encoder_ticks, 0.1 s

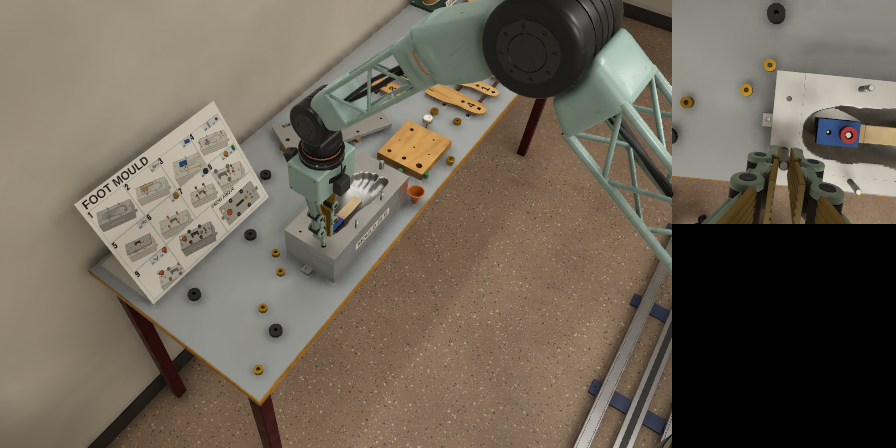R joints 3 52 86 0 42 -1, 915 -49 161, 0 0 -100, -4 -100 0, 10. Torso joints 204. Base. Camera 427 577 1187, 36 -50 -79, -81 -59 1
2084,2637,3029,2048,2525,2039,10,204,0,0,2048

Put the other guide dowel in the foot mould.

2084,2638,3030,2048,2523,2040,0,204,0,0,2048
